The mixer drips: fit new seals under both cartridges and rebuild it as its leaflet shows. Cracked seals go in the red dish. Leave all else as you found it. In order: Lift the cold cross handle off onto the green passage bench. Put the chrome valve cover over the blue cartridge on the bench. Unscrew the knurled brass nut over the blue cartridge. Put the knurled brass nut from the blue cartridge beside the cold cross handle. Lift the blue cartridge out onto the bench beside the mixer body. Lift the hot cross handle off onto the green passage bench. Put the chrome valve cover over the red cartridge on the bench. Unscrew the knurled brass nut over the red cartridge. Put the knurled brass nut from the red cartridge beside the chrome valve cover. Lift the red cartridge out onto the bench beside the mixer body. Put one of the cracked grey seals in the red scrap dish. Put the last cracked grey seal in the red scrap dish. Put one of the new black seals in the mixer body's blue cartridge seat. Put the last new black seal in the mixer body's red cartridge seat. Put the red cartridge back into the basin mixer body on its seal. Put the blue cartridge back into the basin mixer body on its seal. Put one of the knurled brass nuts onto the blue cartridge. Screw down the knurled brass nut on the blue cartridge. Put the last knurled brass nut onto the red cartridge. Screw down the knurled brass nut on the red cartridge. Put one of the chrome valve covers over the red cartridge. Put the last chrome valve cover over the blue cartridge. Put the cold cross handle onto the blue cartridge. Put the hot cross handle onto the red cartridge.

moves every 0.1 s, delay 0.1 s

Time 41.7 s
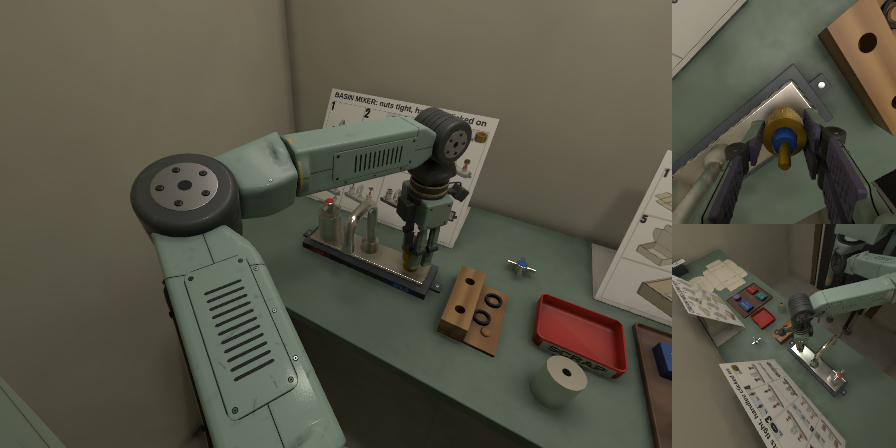C539 R540612364500600500544500410039e464550315 E531540

R500500499500445500500e499507502
R500500499500444500500
R500500499500443500500e500499500
R500500499500443500500e500502501
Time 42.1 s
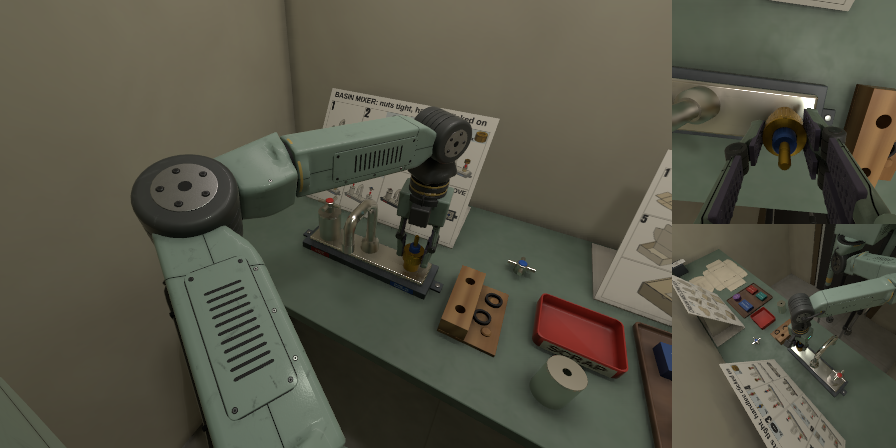C539 R540611364500600500595500468039e464550315 E531540

R500500499500444500500
R500500499500443500500e500503501
R500501499500444500500
R500501499500445500500e501496499
